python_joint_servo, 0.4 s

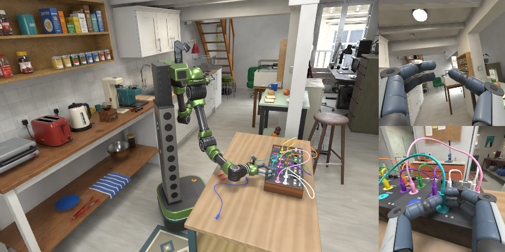R joints 86 21 70 86 -99 -2, 347 -769 91, 88 -47 -3, -46 -88 9, 2, tips 0 -8 126, 12 11 131, -12 11 131. L joints 41 2 143 58 -52 29, 497 474 449, 69 52 51, 69 -69 -22, 21, tips 0 20 130, 12 -18 131, -12 -18 131. Torso joints 529. Base. Camera -446 -1693 877, 28 88 -39, 95 -32 -5
right.servo_j([1.508, 0.365, 1.220, 1.495, -1.721, -0.041])
right.gripper.move(0.002)
right.move_thumb(0.000, -0.008, 0.126)
right.move_index(0.012, 0.011, 0.131)
right.move_middle(-0.012, 0.011, 0.131)
left.servo_j([0.714, 0.026, 2.499, 1.007, -0.916, 0.503])
left.gripper.move(0.021)
left.move_thumb(0.000, 0.020, 0.130)
left.move_index(0.012, -0.018, 0.131)
left.move_middle(-0.012, -0.018, 0.131)
torso.move(0.529)
base.move(0.000, 0.000, 0.000)

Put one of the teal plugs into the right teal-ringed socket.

right.servo_j([1.505, 0.371, 1.195, 1.493, -1.717, -0.056])
right.gripper.move(0.000)
right.move_thumb(0.000, 0.011, 0.111)
right.move_index(0.012, -0.006, 0.119)
right.move_middle(-0.012, -0.008, 0.119)
left.servo_j([0.712, 0.027, 2.501, 1.003, -0.917, 0.506])
left.move_middle(-0.012, -0.019, 0.131)
